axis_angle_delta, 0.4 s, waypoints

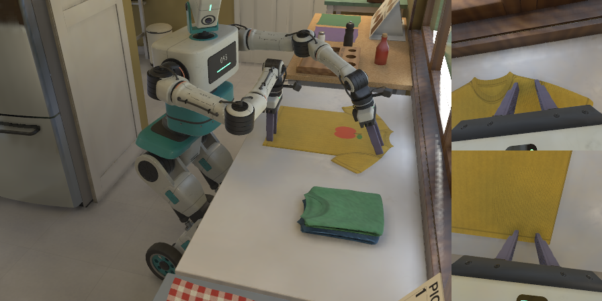R 332 15 774, 0 0 -100, 19 -98 0, 45. L 705 89 778, 40 8 -91, 18 -98 0, 44. Base. Camera 888 -1305 1601, -42 74 -53, 88 48 -3

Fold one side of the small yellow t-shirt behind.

right position: 0.0 0.0 -0.3; gripper: 4.0
left position: 0.0 0.0 -0.4; rotation: 0.22 0.98 -0.01 0.5; gripper: 4.0
base: 0.0 0.0 0.0
